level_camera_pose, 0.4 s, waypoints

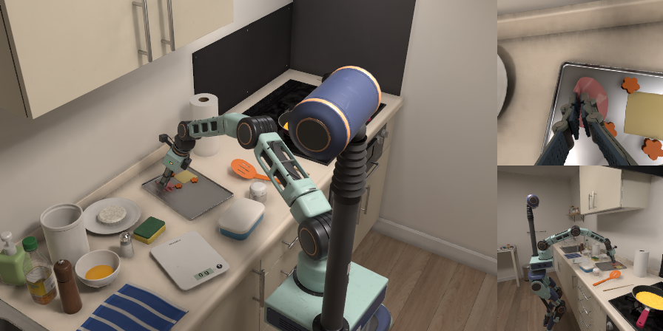R -311 1166 1658, -42 89 16, 37 0 93, 5. Base. Camera 1194, 0 55 84, 100 0 0
R422791664458589516537500593005 B500500500

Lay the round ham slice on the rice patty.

R422784664458589516537501593006
